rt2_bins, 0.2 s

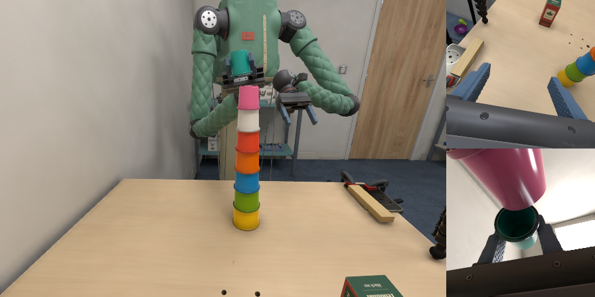R 791 -296 448, 80 -39 45, 35 92 17, 42. L 669 -30 262, 79 -7 -61, -9 -100 0, 86. Camera 1275 -456 426, -91 22 -35, 24 97 -2

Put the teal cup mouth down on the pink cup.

0 136 138 121 102 129 112 162 128 128 128 128 128 128 55
